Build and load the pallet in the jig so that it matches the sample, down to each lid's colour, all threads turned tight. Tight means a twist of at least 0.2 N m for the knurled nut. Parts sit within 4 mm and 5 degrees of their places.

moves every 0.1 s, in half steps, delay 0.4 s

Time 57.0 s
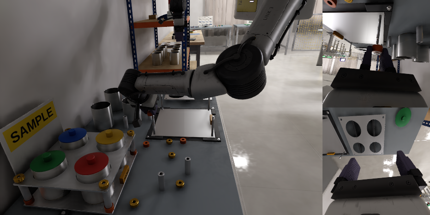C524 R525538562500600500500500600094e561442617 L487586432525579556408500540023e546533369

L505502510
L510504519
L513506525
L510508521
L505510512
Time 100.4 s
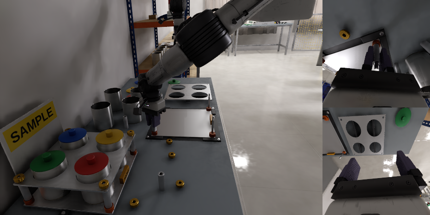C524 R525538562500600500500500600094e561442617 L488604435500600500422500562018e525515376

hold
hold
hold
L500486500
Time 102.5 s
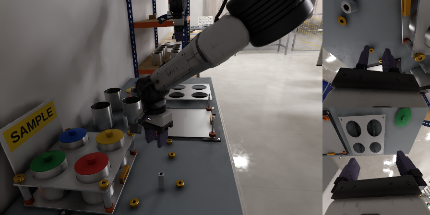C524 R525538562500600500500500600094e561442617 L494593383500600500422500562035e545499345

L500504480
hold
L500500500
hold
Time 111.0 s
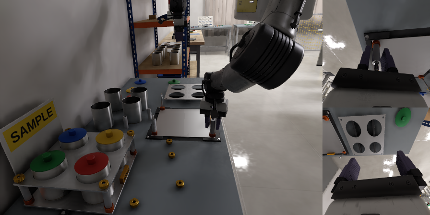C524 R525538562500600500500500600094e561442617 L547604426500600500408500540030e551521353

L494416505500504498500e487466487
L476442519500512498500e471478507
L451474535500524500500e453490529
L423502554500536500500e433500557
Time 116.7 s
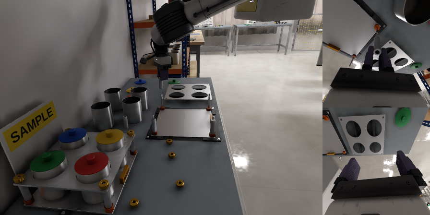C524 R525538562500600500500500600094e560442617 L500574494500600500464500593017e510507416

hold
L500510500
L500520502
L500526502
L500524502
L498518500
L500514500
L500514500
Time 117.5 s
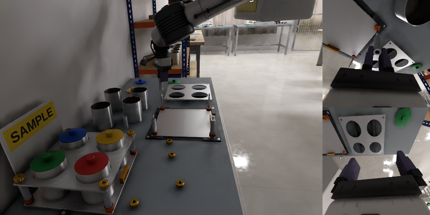C524 R525538562500600500500500600094e561442617 L500576494500600500464500593017e511508416

L500516502
L500524502
L500532500e505512508
L500524498e502506504
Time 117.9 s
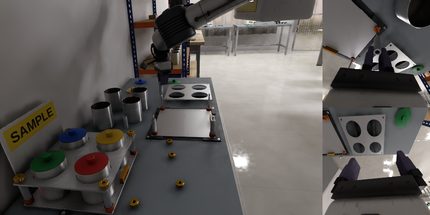C524 R525538562500600500500500600094e561442617 L500580494500600500464500593017e512510417

L500510500
hold
L500500500
hold
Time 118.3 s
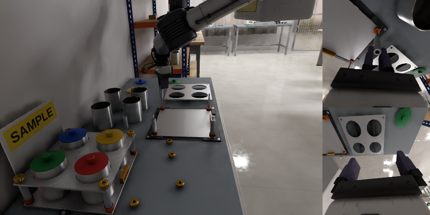C524 R525538562500600500500500600094e561442617 L500586495500600500464500593017e513513419

L500510498
L500524500
L502542500
L502552500
L500548500
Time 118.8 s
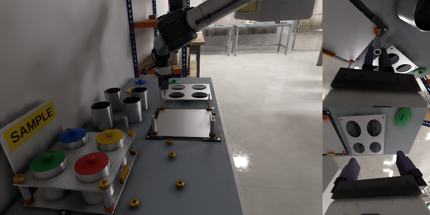C524 R525538562500600500500500600094e561442617 L500586495500600500464500593017e513513419

L500534500
L500522500
L500514500500498500512
hold
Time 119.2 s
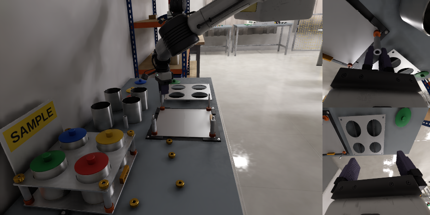C524 R525538562500600500500500600094e561442617 L500595494500600500464500593017e516518421

hold
hold
hold
hold
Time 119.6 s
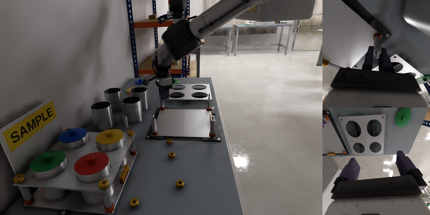C524 R525538562500600500500500600094e561442617 L500599494500600500464500593017e517520422

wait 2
L500488500
L500474500500500500505e489482493
L500448500e481468488
L496430496e480462480
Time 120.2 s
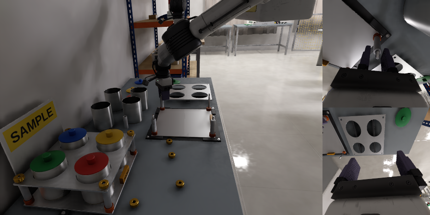C524 R525538562500600500500500600094e561442617 L500599495500600500463500593029e517520422

L482432486500490500500e483464472
L467448467500478500500e486472465
L442470445500460500500e493480452
L422484425500446498500e499488446
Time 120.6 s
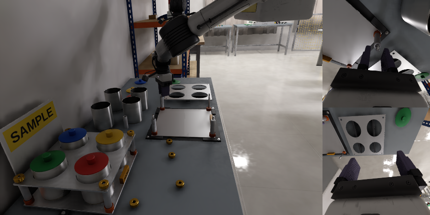C524 R525538562500600500500500600094e561442617 L500592495500600500463500593031e515517420

L409492413500438498500e503490445
L404494409500436500500e503492451
L404492409500434502500e504492457
L404496409500434500500e503494468
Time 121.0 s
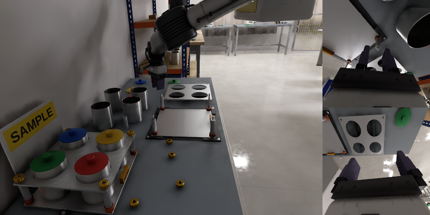C524 R525538562500600500500500600094e561442617 L491582486500600500445500584034e512511413

L409514413500438500500e503502486
L420538424500446500500
L444562447500462502500
L469572471500478502500
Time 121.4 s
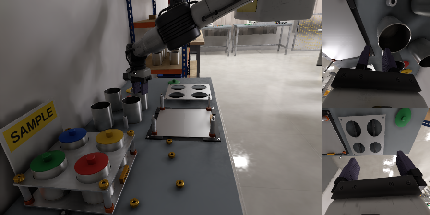C524 R525538562500600500500500600094e561442617 L472581468500600500413500550034e512509403

L487560489498490502500
L496540498
L500520502
hold
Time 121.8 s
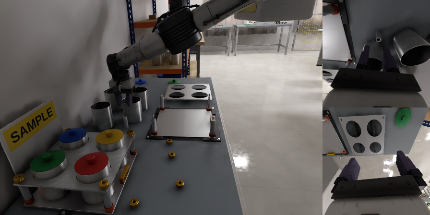C524 R525538562500600500500500600094e561442617 L457589453500600500402500518034e514512403

hold
L500500500
hold
hold
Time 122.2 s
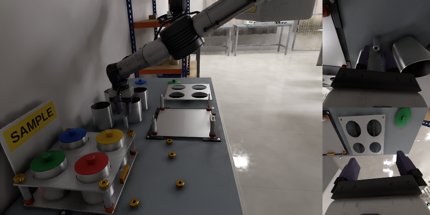C524 R525538562500600500500500600094e561442617 L456597453500600500401500515034e515517408

L500510500
L500524500
L500542502
L500552502
L500546502
L500534500
L498516500500500500500
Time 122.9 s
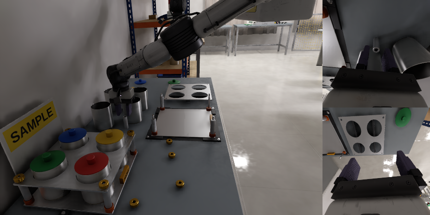C524 R525538562500600500500500600094e561442617 L456600452500600500401500515034e516519411

hold
hold
hold
L500486500
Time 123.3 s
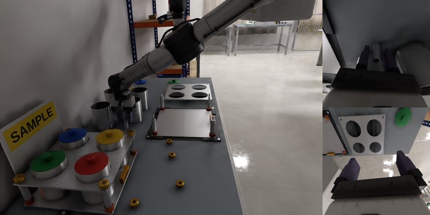C524 R525538562500600500500500600094e561442617 L456608453500600500401500515034e518522417

L500468500500500500540
L500438498500500500540e483466447
L500412500500500500540e479450436
L499386506500500500540e477440436
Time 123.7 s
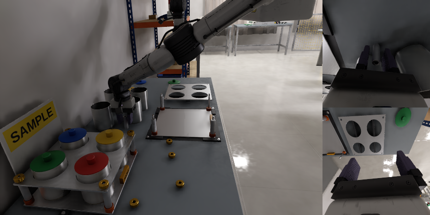C524 R525538562500600500500500600094e561442617 L456609453500600500401500515034e518522417

L502374516502500500540e479438448
L505382532502500498540e481442472
L506404542500500498540
L506440542500500498532
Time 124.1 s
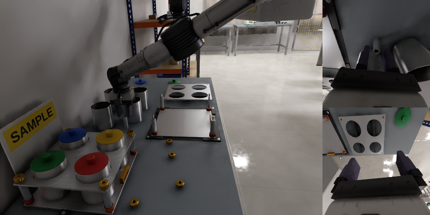C524 R525538562500600500500500600094e561442617 L456594453499600500401500515039e514513405

L505468532
L504488516
hold
hold
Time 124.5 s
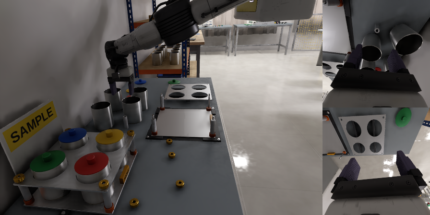C524 R525538562500600500500500600094e561442617 L457574458500600500401500515071e511505402

hold
hold
L499510494508500499460
L499526486518500498460
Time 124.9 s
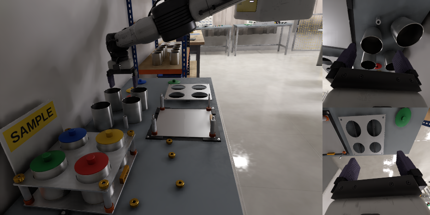C524 R525538562500600500500500600094e561442617 L457570462500600500401500515094e510503403

L497554472532500495460
L497576466542500494460
L497592468540500494460
L498592476530500497460
L499572490516500498500
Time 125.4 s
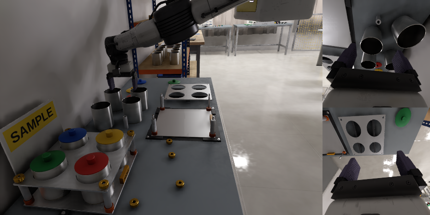C524 R525538562500600500500500600094e561442617 L457573461501600509401500515088e511505401

L500546498506500499500
L498522500
hold
hold
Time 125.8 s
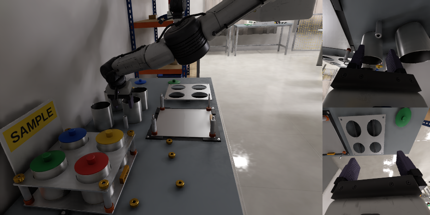C524 R525538562500600500500500600094e561442617 L456591455505594533401500515052e518518398

hold
hold
L498510498
L498524498
L500544500
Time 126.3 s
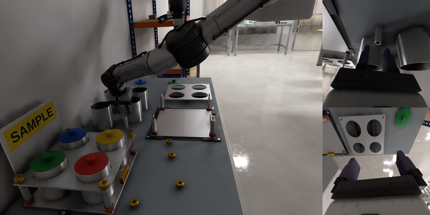C524 R525538562500600500500500600094e561442617 L456595455505594534401500515034e519521401

L500556502
L500552502
L500536502
L500518498
L500506498
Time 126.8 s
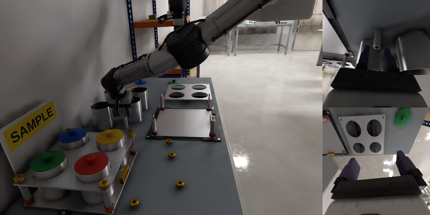C524 R525538562500600500500500600094e561442617 L456600454505594534401500515034e520523405

hold
hold
L500500500500500500475
L500500500
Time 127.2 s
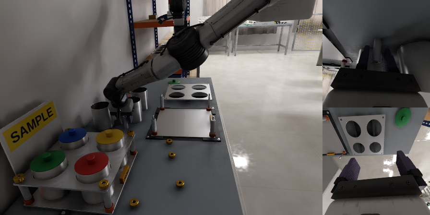C524 R525538562500600500500500600094e561442617 L456608455505594534401500515034e521526413

hold
hold
hold
hold
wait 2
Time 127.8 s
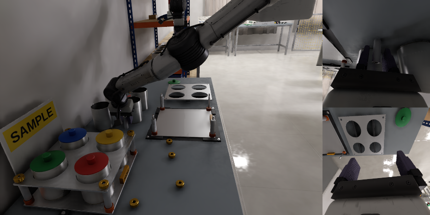C524 R525538562500600500500500600094e561442617 L456608455505594534401500515027e521526413

L500498500
L500486500
L500470500e492484463
L500442498e490472441
L502416498e491464429
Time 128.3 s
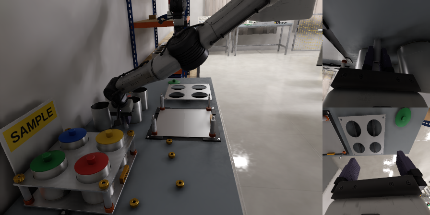C524 R525538562500600500500500600094e561442617 L456608455505594534401500515018e521526413

L515390505502502500500e494454416
L533378511502506500500
L566390519500510498500
L597416528500514498500
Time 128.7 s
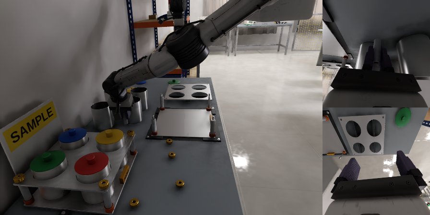C524 R525538562500600500500500600094e561442617 L456599455505594533401500515018e519523406

L622454538500518498500
L635482541500522498500e518500462
L637500543502522498500e518510476
L639506542502522498500e517518486
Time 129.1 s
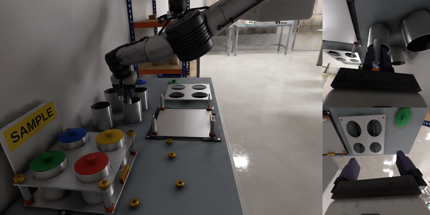C524 R525538562500600500500500600094e561442617 L465577457506594533402499520018e519514388

L639512542500522498500e516524496
L637512543500522500500e513526507
L637510545500520500500e512530515
L637510543500520498500e510536523
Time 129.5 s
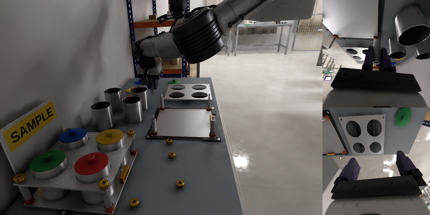C524 R525538562500600500500500600094e561442617 L493573466511594532406499534018e523513379

L637510541500522498500e509538531
L631508539500522500500e510540537
L616508535500518500500e510538541
L598508530500514498500e510536539
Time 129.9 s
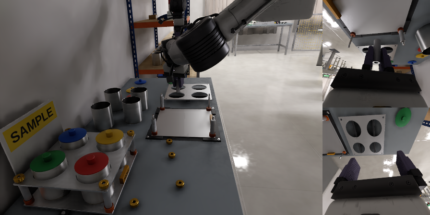C524 R525538562500600500500500600094e561442617 L521575474515594530412500547018e525518380

L568504521500510498500e507526529
L542502514502508500500e504516520
L519500504
L506500501
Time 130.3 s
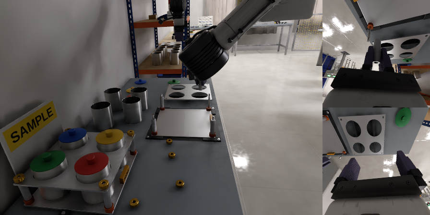C524 R525538562500600500500500600094e561442617 L547577482520594527419500559018e528526387

hold
hold
hold
hold
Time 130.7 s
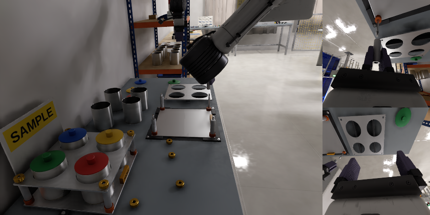C524 R525538562500600500500500600094e561442617 L555577484521594527422500563018e529530392

hold
L502510504
L507520507
L509524509
L507522509
L505520506
L502516502
L500514500
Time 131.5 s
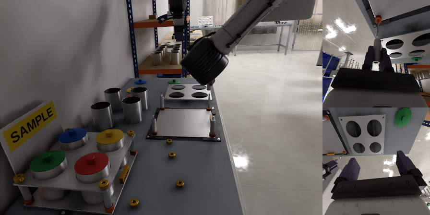C524 R525538562500600500500500600094e561442617 L555579485522594527422500563018e529532393

L498516498
L500524500
L500532500
L502524500
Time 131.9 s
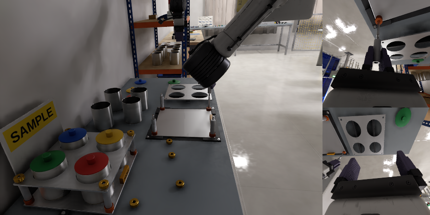C524 R525538562500600500500500600094e561442617 L556584486522594527422500563018e531534394

hold
hold
hold
L500510500e496498504
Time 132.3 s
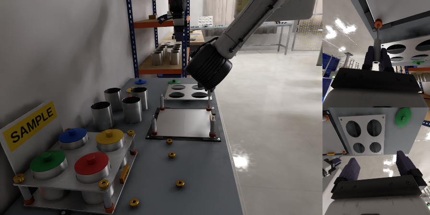C524 R525538562500600500500500600094e561442617 L556588486521594527422500563018e533536394

L498524500
L498542502
L500552502
L502548500
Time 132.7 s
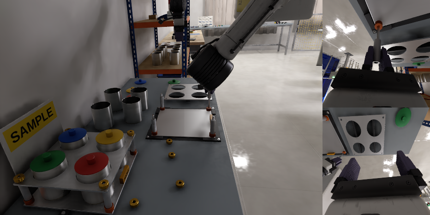C524 R525538562500600500500500600094e561442617 L556590486521594527422500563018e533536394

L500534500
L500522500
L500514500498500500512
hold
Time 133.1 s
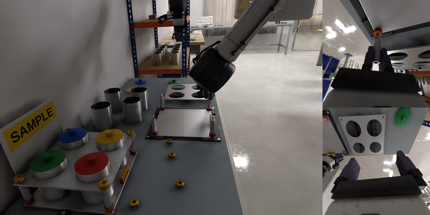C524 R525538562500600500500500600094e561442617 L556599486522594527422500563018e535538395

L500502500500500500500
hold
hold
hold
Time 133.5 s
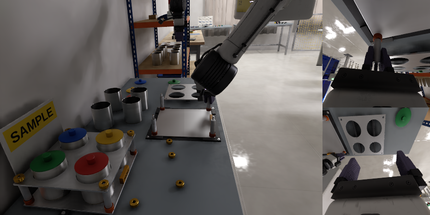C524 R525538562500600500500500600094e561442617 L556603486521594526422500563018e537540395

hold
R500500504
R499500512502504502500
R500500524502508502500
R501502534504510504500
R504506544504512504500
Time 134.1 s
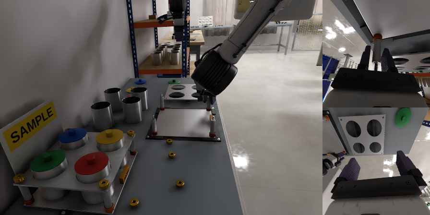C524 R525538562500600500500500600094e561442617 L556603486521594527422500563030e537540395

R507510554504516504500e557536530
R510514557504518504500e566548534
R514520555504520504500e567558531
R517528549504520502500e565568528
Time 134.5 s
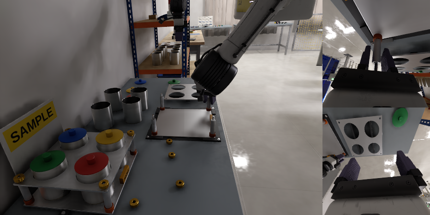C524 R525538566498600501505499600094e565444619 L556603486521594527422500563030e537540395

R520538540502520500500e563582524
R519546528500518498500e556592518
R517552512498516498500e547606511
R514558495498512498500e536614500
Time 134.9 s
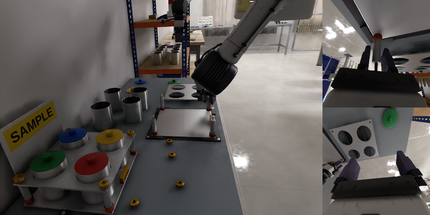C524 R527540578496600505517496598094e578453626 L556603486521594527422500563030e537540395

R508562477496508496500e523624492
R498562458496504496500e504624483
R490558445496498496500e489618475
R483552431496494496500e475614466
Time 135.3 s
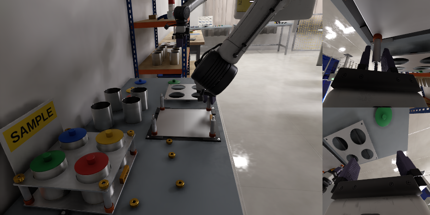C524 R531550584498600505530496595094e590472630 L556603486521594527422500563030e537540395

R478544424496492496500e464602461
R474534418496490498500e455590456
R472526418498488500500e451578455
R472520422498486502500e449566455
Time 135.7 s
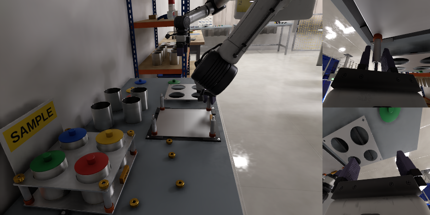C524 R531562576500600502533498594094e592497627 L556603486521594527422500563030e537540395

R475512430500486502500e452552459
R478506440500488502500e456540462
R481502450500490502500e461528468
R486502461500492502500
